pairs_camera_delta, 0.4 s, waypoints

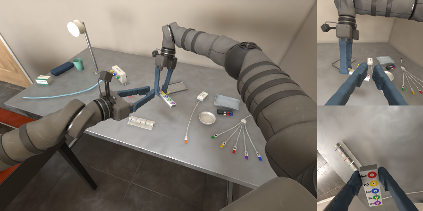R 8 -69 767, -18 90 39, 69 -17 71, 33. L -34 -46 569, 69 -32 65, 70 49 -51, 11. Camera 610, 0 -71 -70

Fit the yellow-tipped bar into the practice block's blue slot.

R: position x=+20 y=-37 z=+57 rotation rx=+16.8 ry=-17.9 rz=-20.4 grip=-33 | L: position x=+0 y=+0 z=+0
